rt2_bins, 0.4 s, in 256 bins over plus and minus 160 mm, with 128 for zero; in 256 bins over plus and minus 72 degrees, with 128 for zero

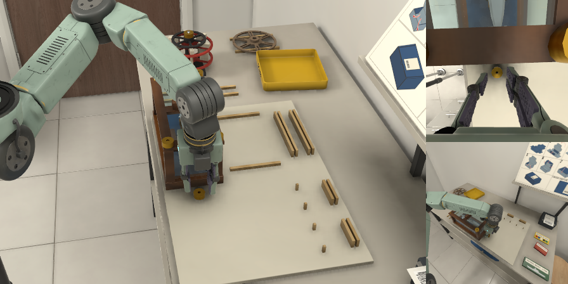R 613 -21 56, 1 18 -98, 100 -6 0, 38. Base. Camera 458 -913 891, 16 76 -62, 98 -20 0

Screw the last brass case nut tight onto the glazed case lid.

0 129 128 126 128 128 128 174 128 128 128
